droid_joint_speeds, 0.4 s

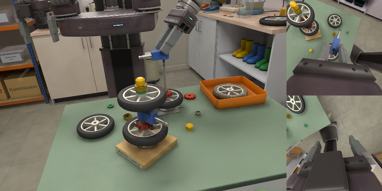R joints -6 6 18 123 0 33 7, 349 -156 261, 0 0 -100, 0 -100 0, 94. L joints 38 16 36 104 58 49 30, 392 265 218, 31 -57 -76, -89 -47 -1, 30. Torso joints 781. Camera 1057 308 394, -88 -16 -45, -13 99 -9

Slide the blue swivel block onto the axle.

[0.00, 0.00, 0.00, 0.00, 0.00, 0.00, 0.00, 0.00, 0.00, 0.03, 0.03, -0.02, 0.03, -0.02, -0.04, 0.89, 0.000]
